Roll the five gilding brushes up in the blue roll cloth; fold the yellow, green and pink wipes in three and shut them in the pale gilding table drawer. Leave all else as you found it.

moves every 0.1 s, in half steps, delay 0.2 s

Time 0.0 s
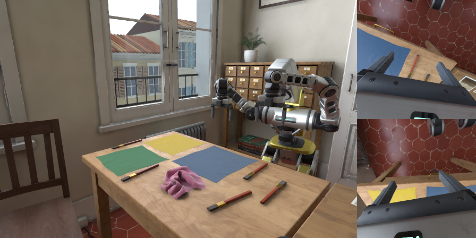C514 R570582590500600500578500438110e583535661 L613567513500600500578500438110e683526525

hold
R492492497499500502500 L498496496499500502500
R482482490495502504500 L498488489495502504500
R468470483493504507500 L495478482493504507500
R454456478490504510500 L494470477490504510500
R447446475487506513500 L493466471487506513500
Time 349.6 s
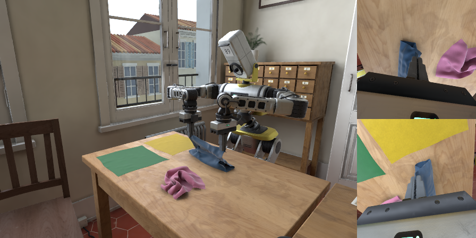C514 R519590532500600500584500554002e497540601 L551589482500600500416500446002e623542478

R485514490 L484514489
R472530481503500499500 L464528478
R470540480e505510489 L460538477
R476540486 L468540480
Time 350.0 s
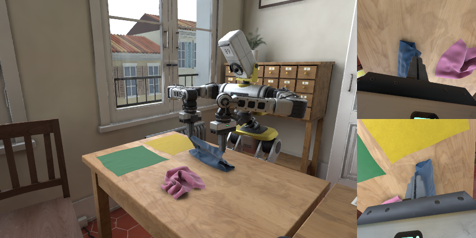C514 R517592531500600500584500554002e497542600 L549591480500600500416500445002e619543479

R482540488 L475544483
R485542490 L480548486
R490542493 L487546491
R494542498 L492544494
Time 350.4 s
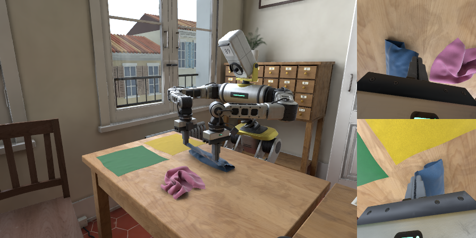C514 R512601527500600501584499554002e498545598 L542600476500600500416501445002e613547481

R497538498 L495542497
R500532500 L500536500
R502520501 L502520501
hold
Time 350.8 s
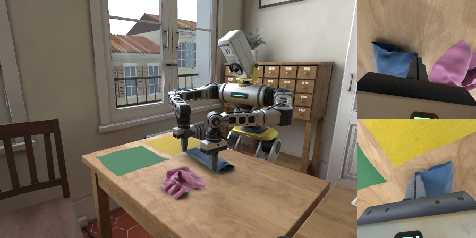C514 R511610527500600501584499554002e499550597 L540610475500600500416500445002e612552482

hold
L500500500
hold
hold
hold
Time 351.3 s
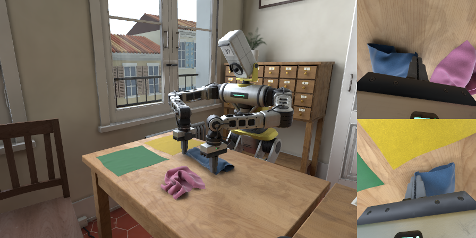C514 R511611527500600501584499554002e499550597 L541611475500600500416500445002e612552482

hold
R500504500 L497504498
R498506499 L492508494
R497508498 L491508496
R495506497500500500512 L494506498500500500512
R493504495 L495504497
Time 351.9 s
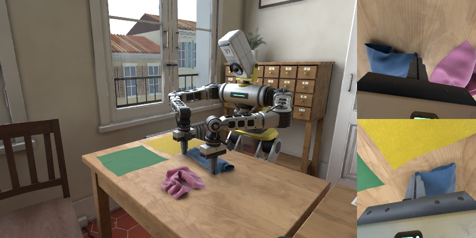C514 R511612527500600501584499554002e499551597 L539613474500600500416500446002e611552483

R488504492500500500512 L492502494499500502506
R482502488 L487500491
R475500483 L482500490
R471498482 L479500488
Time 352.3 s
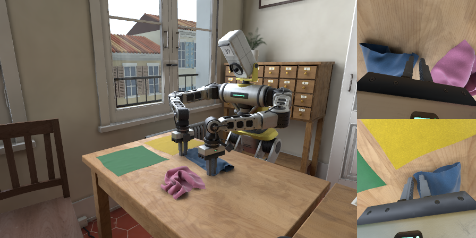C514 R508613525500600501584499554016e500551596 L537613473500600500416500446015e609553484

R472496484 L480496486
R481484489 L487482491
R495468497499500502508 L497468498500500500508
R515458510e491474513 L517460507e519476484
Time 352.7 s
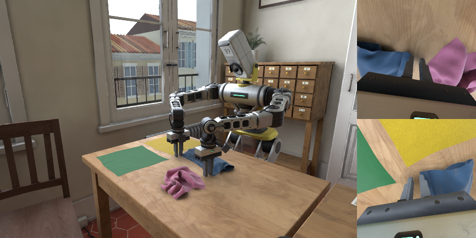C514 R502612522501600501584499554016e501551593 L534612470500600500416500446015e604552486

R532458524500500500508e486476524 L539458517500500500508
R546468536e484484530 L558466528
R548478536e486488531 L562478533
R530490523 L540490523
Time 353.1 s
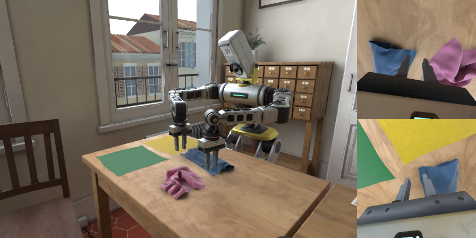C514 R509603526500600500584500554032e498546597 L541603474499600500416499446032e613547481

hold
R500502500
hold
R503500499 L502500501
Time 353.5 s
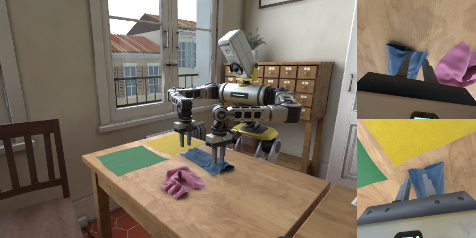C514 R512602529500600501584500554032e497545600 L546602477500600500416500446032e618547479

R505502503 L507502505
R510504507 L512504508
R515504510 L516504511
R518506512 L520506514
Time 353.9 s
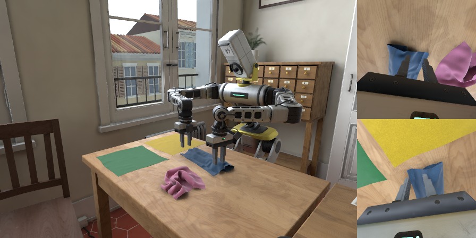C514 R514602530500600501584499554032e497545600 L547602478500600500416500446032e620547479

R516512511 L519510515
R513518509 L517514514
R507522505 L512520508
R502526501 L505526503
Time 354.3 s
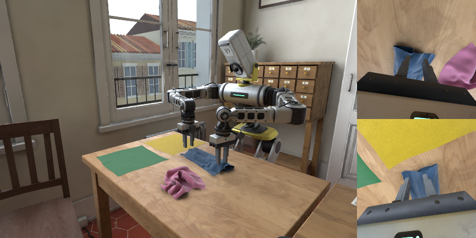C514 R517605532500600501584500554032e497547601 L551604481500600500416499446032e624548478

R501528498 L501528503
R503526499 L499528502
R503520499 L500522500
R500514500 L500516500
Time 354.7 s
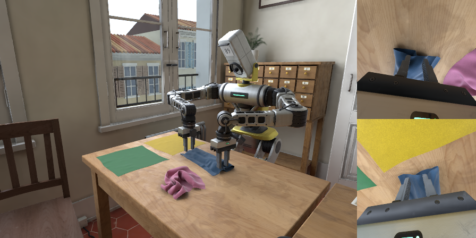C514 R518611532500600501584499554032e497550601 L552610482500600500416500446032e624551478

L500508500
hold
R500500500 L500500500
hold
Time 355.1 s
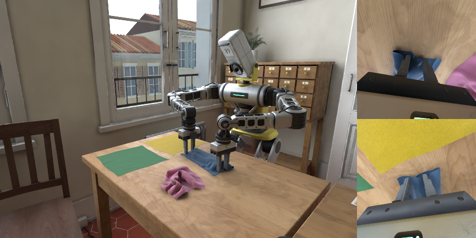C514 R518612532500600501584499554032e497551601 L552612482500600500416500446032e624552478

hold
R500502500 L500502500
R500504500 L500504500
hold
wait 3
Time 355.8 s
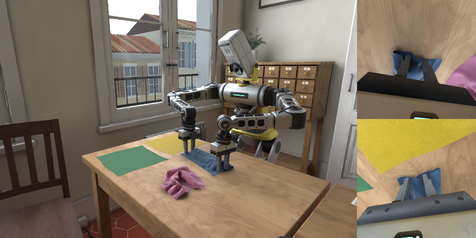C514 R518613532500600501584499554032e497551601 L552613482500600500416500446032e624552478

R500504500 L500502500
R500506500 L500504500
R500508500
R500508500500500500494 L500502500500500500495
R502508501 L500502500
R503508502500500500490 L502504501500500500495
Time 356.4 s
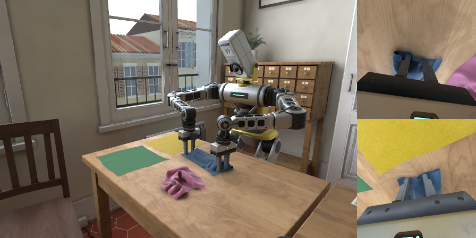C514 R518614532500600501584499554032e497552601 L552613482500600500416500446031e624553478

R503506502 L503504502
R503506502500500500495 L504504501500500500495
L504504501
R502506504500500500495 L503504502500500500495
